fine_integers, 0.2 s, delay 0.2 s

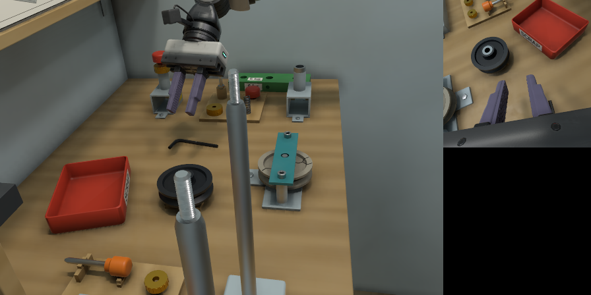R 822 131 106, -15 71 -69, 98 21 0, 28. Base. Camera 352 605 421, 54 -66 -52, -80 -59 -8
82208,13124,10624,-15343,-18906,-6543,2793,0,0,0

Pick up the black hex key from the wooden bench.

86530,11587,8912,-15342,-18908,-6544,2793,22,-1,0
